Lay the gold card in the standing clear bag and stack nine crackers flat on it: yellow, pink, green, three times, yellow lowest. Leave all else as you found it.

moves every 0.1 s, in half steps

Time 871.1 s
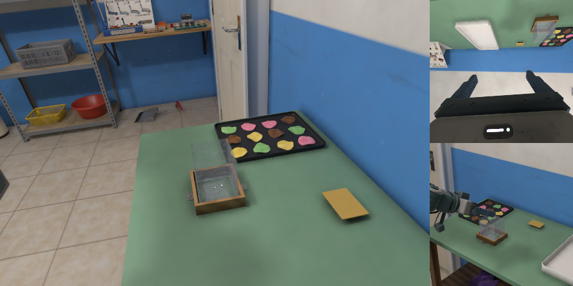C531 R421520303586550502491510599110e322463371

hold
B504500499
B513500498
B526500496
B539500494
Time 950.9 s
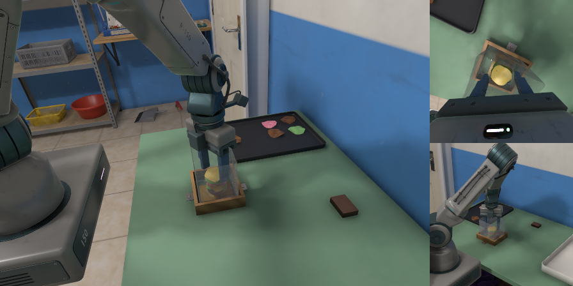C531 R489598374500600500565500424057e457481316

R500460500
R500432500e458472489
R500410502e448466489
R512416520500498500500e468476499
R529440550500496500500e510498520
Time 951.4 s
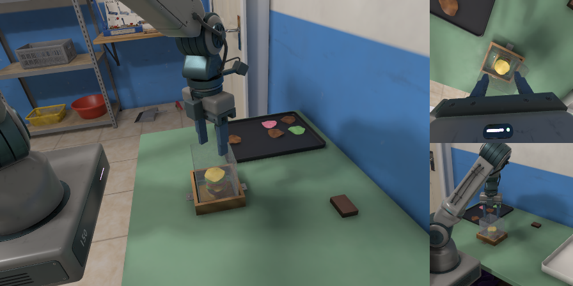C531 R491580376500600500566500424057e447474315

R547474577500492500500e549522539
R555500591500492500500e573538553
R554516593500492500500e579546559
R554520593500490500500e575550565
R556520593500490500500e567552567
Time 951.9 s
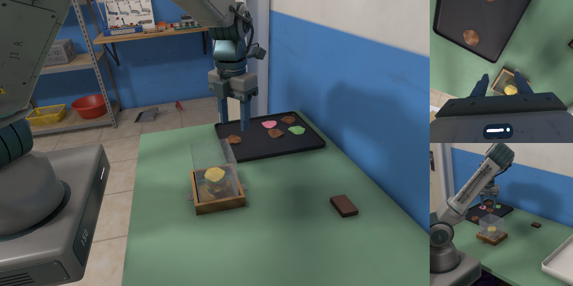C531 R504581399499600500571500430057e464483328

R556520593500490498500e561554571
R555520591500490498500e555556573
R555522591500490498500e549558575
R555524591500492498500e545562579
R555526591500492500500
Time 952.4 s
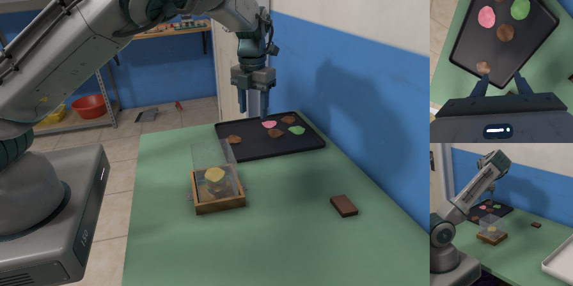C531 R518587423500600499577500436057e478498347

R555530589502492500500
R555534589502490498500
R553542585500490498500
R549550581500492498500
R539558565502494498500
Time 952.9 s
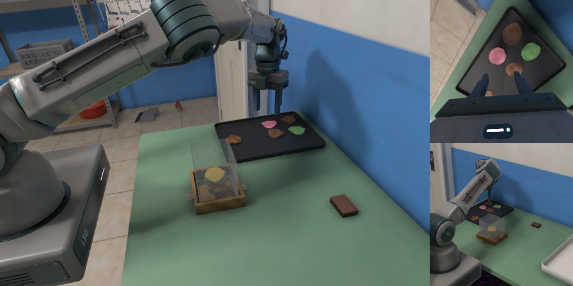C531 R531598445499600499581500442057e484518371

R527558542502496498500
R516550520
R508538508
R502522502
hold
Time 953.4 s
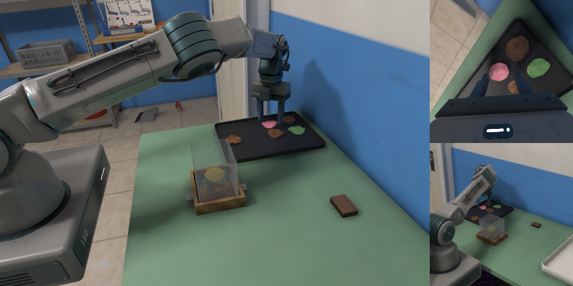C531 R534608449500600500582500443057e484528379

hold
hold
hold
R500506504
R498512508
R498516508e502516504
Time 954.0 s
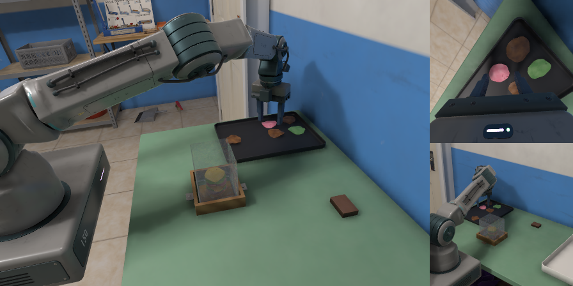C531 R534609449500600500582500443057e484529380

R500514502
R500510498
hold
hold
hold
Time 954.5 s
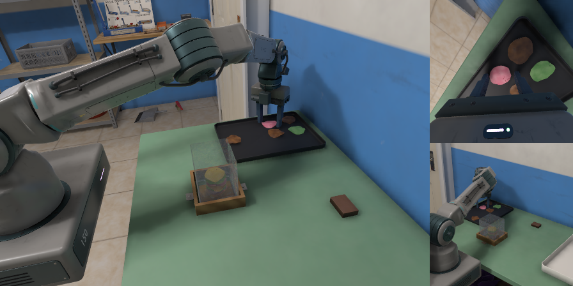C531 R533611450500600500582500443057e485531380

R500500500500500500493
hold
hold
hold
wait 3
R500498500500500500497
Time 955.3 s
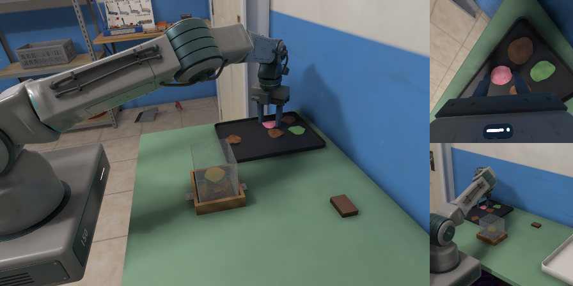C531 R533611450500600500582500443049e485531380

R500486500
R500462498
R496434492500502500500
R488412480500506500500
R477404462500510500500e493424448
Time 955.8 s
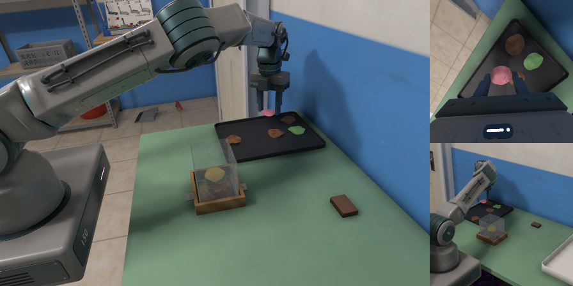C531 R532597447500600500580500441048e484523377

R465410441500510500500e491416426
R457426423500510500500e485412412
R451442411500510502500e480416404
R444458405500510502500e474422402
R442472399498510502500e466428403
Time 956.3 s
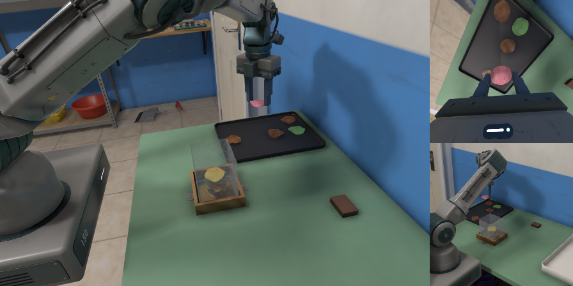C531 R520581426501600500575500434048e479501354

R440482397500508502500e460434407
R440490397500508502500e453440411
R442494395500508502500e447444415
R440498397500508502500e443448421
R440500397500508502500e439452425
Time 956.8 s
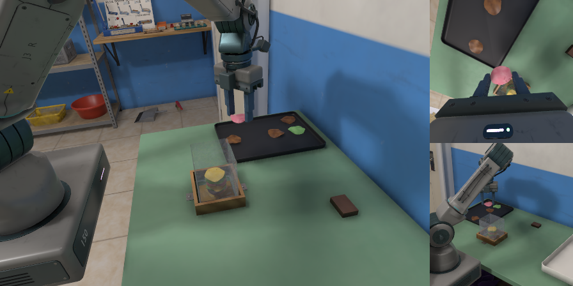C531 R505579400500600500570500428048e466485332

R440500397498508502500e433456429
R442500397498508500500e429460435
R444502403500506500500
R453500417500506502500
R467500439
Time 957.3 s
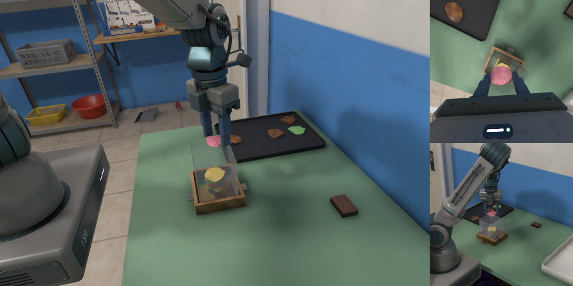C531 R492578376500600500565500424048e448474316

R481500466
R490500486500502500500
hold
hold
hold
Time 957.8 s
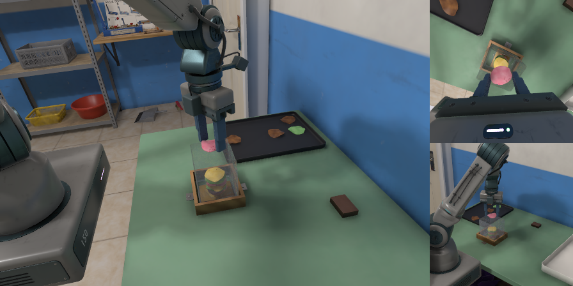C531 R490579373500600500565500424048e444473314

R500520500
R498542502
R498558502
R498562500e540526505
R498554498
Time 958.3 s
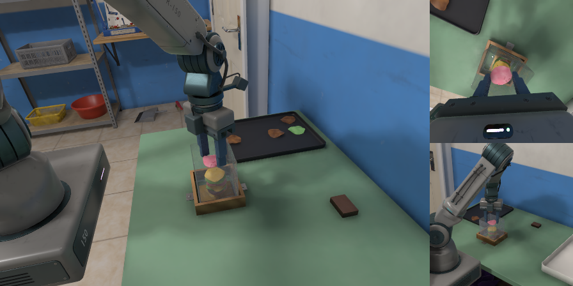C531 R489591374500600500565500424048e451476315

R500542500
R500528500
R500520500
R500512498
R500504500
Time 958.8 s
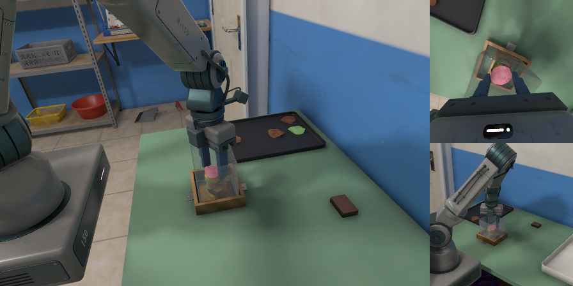C531 R489597374500600500565500424048e455479316

hold
hold
R500500500500500500509
hold
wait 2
R500496500
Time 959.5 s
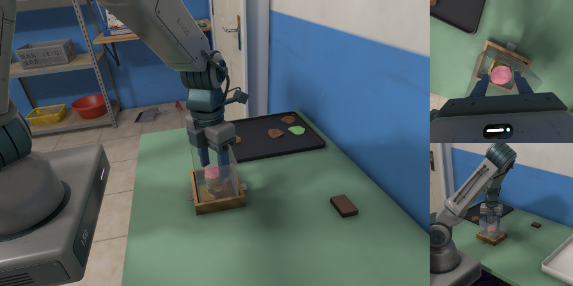C531 R489596374500600500565500424057e455479317

R500474500
R500448500
R502420504e456472489
R510410512e460476491
R535434535
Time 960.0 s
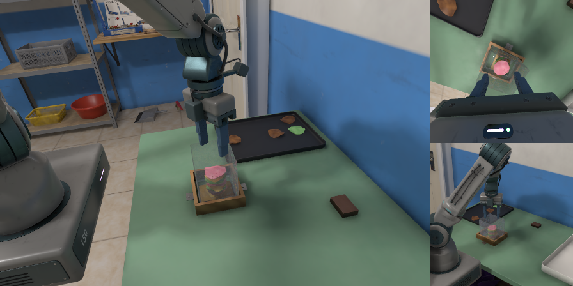C531 R490582375501600500564500424057e447474315

R559470559
R575500575
R577514577
R575518577e579556553
R577520577e575560555
